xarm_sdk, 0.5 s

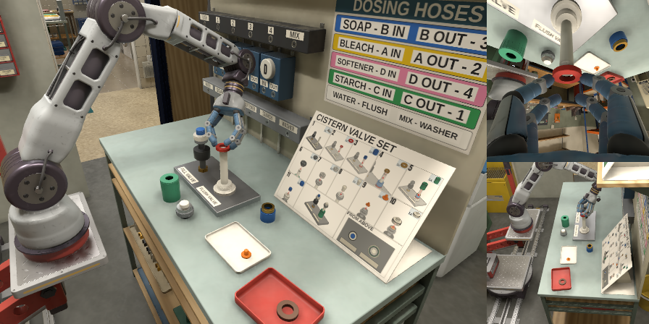R 769 -63 199, -50 -41 -76, 64 -77 0, 39, tips 18 -28 146, 18 27 146, -18 19 145, -18 -19 145. Camera 350 -830 621, 47 73 -49, 84 -54 0
arm.set_servo_cartesian([769.2, -63.1, 198.9, -179.6, 40.2, 40.0])
arm.set_gripper_position(260)
arm.move_thumb(18.1, -27.9, 146.4)
arm.move_index(18.4, 26.6, 146.4)
arm.move_middle(-18.4, 19.2, 144.9)
arm.move_ring(-18.4, -18.9, 145.0)

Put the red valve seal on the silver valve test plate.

arm.set_servo_cartesian([769.2, -62.9, 152.8, -179.7, 40.0, 39.9])
arm.set_gripper_position(160)
arm.move_thumb(18.1, -22.5, 145.2)
arm.move_index(18.4, 18.9, 144.8)
arm.move_middle(-18.4, 20.0, 145.0)
arm.move_ring(-18.4, -18.9, 145.1)
